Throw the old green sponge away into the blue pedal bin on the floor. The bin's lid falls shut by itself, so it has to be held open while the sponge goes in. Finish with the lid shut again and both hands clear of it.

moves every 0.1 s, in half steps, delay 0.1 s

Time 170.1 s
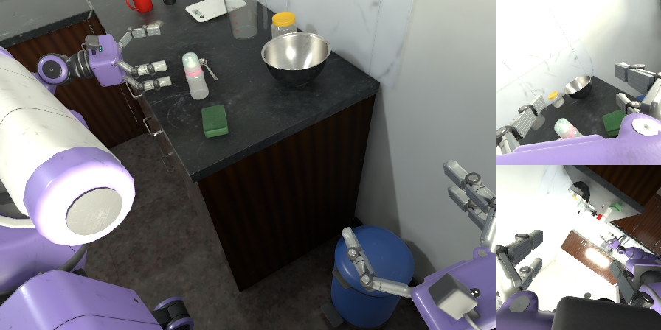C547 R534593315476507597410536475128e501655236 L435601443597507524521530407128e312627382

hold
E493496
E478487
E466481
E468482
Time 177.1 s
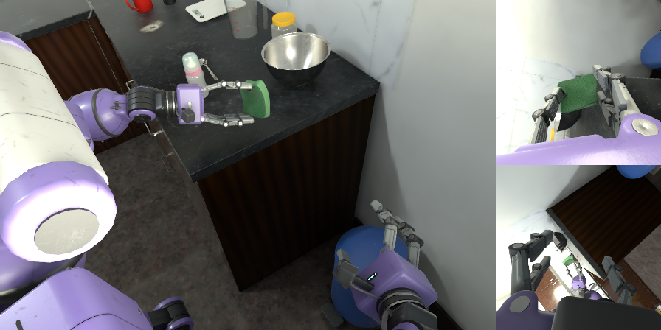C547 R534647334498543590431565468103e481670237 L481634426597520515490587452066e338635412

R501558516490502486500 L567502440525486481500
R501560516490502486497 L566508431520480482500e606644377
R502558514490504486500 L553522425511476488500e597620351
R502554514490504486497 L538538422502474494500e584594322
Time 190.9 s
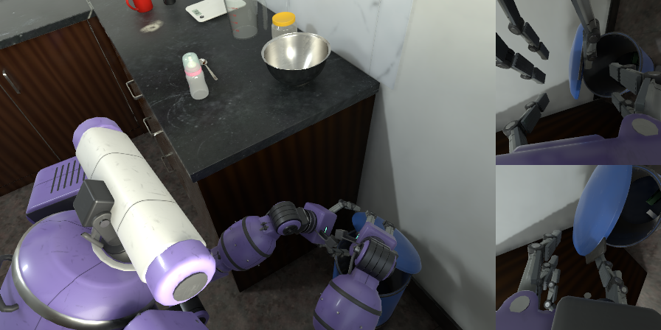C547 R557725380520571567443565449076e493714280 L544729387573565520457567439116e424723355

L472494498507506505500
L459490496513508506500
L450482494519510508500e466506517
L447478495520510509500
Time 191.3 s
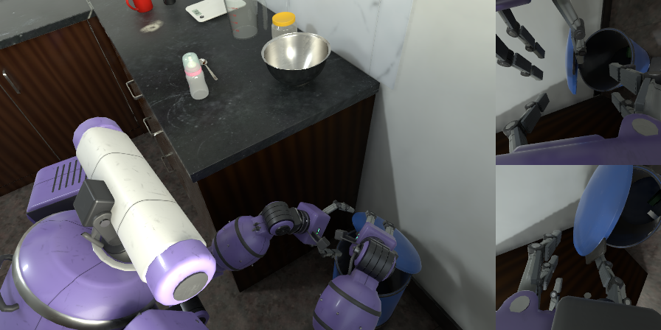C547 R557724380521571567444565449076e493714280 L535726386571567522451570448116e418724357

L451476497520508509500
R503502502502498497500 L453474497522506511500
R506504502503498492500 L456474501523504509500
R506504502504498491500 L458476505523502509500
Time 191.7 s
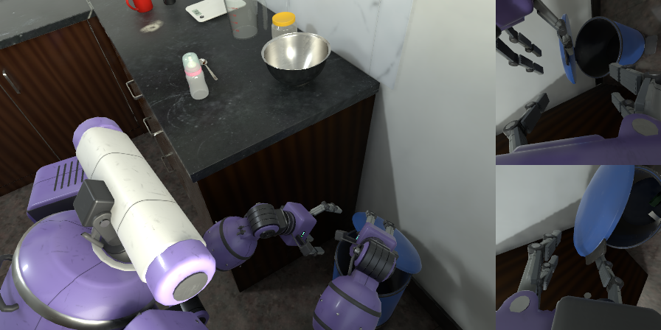C547 R558725380521570568445567449076e493715280 L526721385568567528444573461116e414725359

R506504502504496491500 L460480508523500509500
R506504502504496491500 L470484508517500507500e487500515
R506504502503498492500 L480492508511500505500
L491496506506498502500
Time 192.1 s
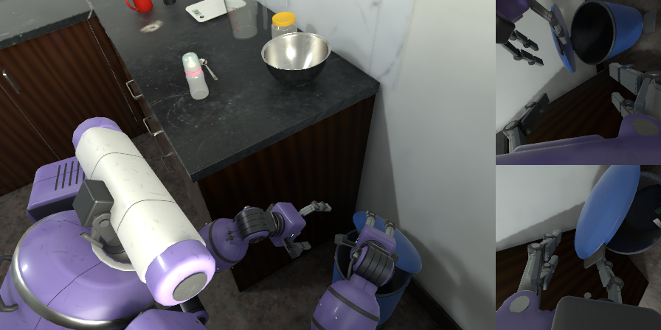C547 R559726380525566571452572450076e492715278 L518717387565566538440575473116e409725362

R500500500
L500500500
hold
R497506498
R482526490501500498500
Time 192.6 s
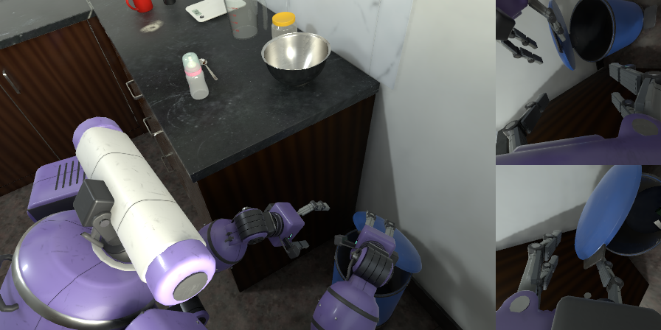C547 R559726380525566571452572450076e491716277 L518717387565566539440575473116e409725361

R467550481502500494500e451524473
R456570476503500492500e430530463
R452584474506500492500e423528456
R454590475507500490500
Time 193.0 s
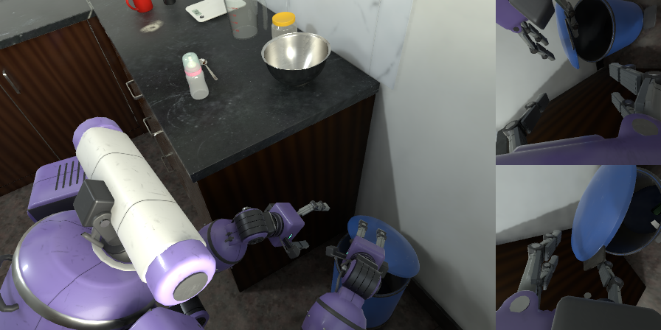C547 R553735377527564572454574451076e482720272 L518717387565566539440575473116e409725361

R457590475506500487500
R462586478506500487500
R467578481507500490500
R478568487505500493500
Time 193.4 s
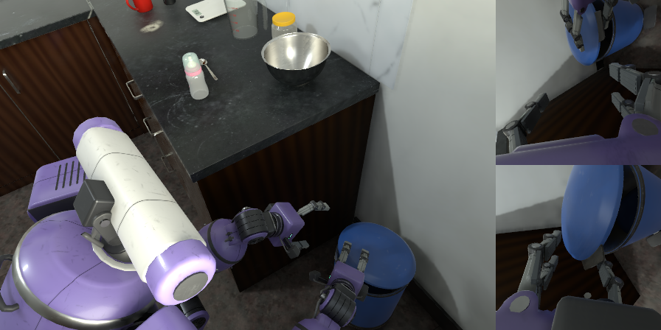C547 R543755372532558575461580455076e468723262 L518717387565566539440575473116e409725361

R487560491502500494500e480502493
R493554495
R491544489501500498500
R480508466
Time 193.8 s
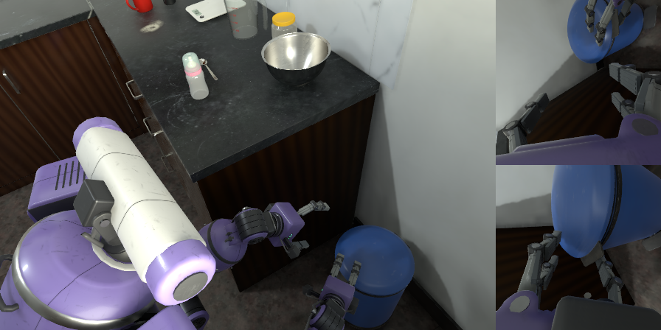C547 R540770369535555576465583457076e463724259 L518717387565566539440575473116e409725361

R466474444500500500509
R467444443
R477426449499500502524
R490410459
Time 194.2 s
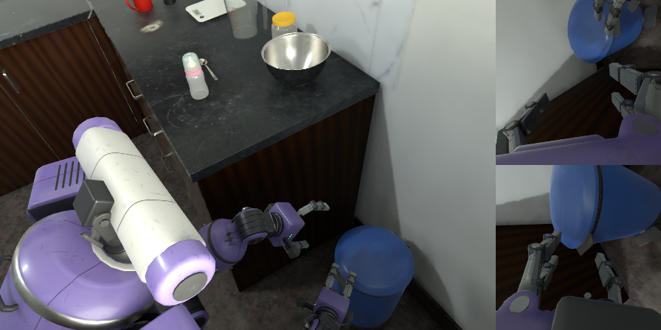C547 R534765360535554576465583457076e457723250 L518717387565566539440575473116e409725361

R497402469500500500534e493494475
R502412477
R503432482
R501464491
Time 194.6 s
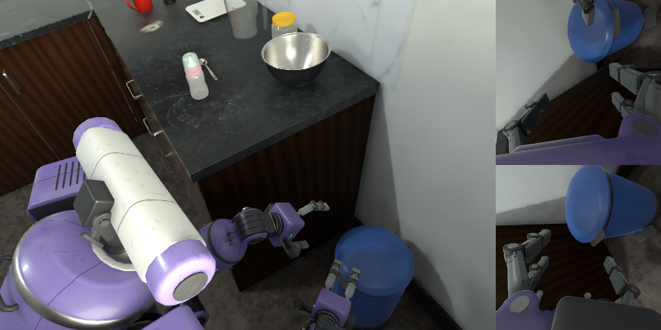C547 R532745352535555576465583457110e454721243 L518717387565566539440575473116e409725361

R501488498
R502498501
hold
hold
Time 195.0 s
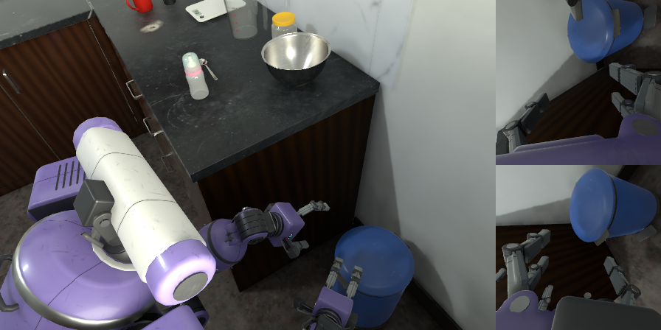C547 R533740351535555576465583457110e455721242 L518717387565566539440575473116e409725361

hold
hold
hold
hold
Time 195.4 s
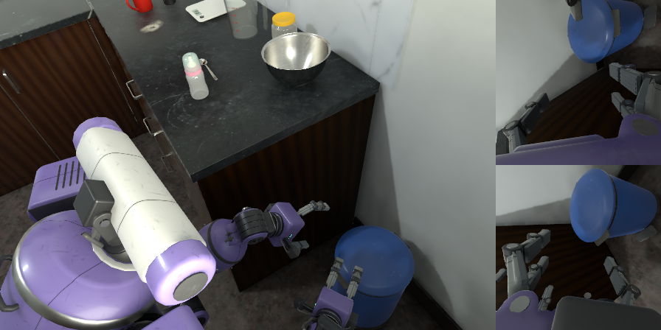C547 R533740351535555576465583457110e456721242 L518717387565566539440575473116e409725361

hold
hold
hold
hold
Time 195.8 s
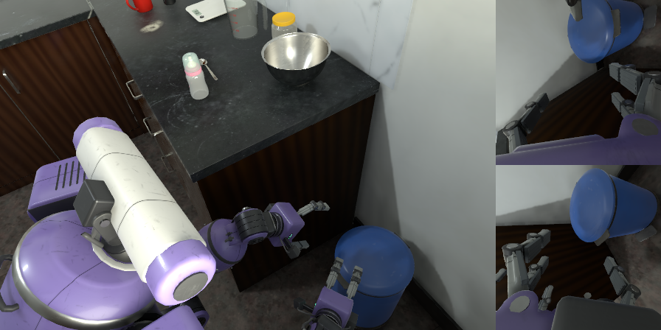C547 R533740351535555576465583457110e456721242 L518717387565566539440575473116e409725361

done
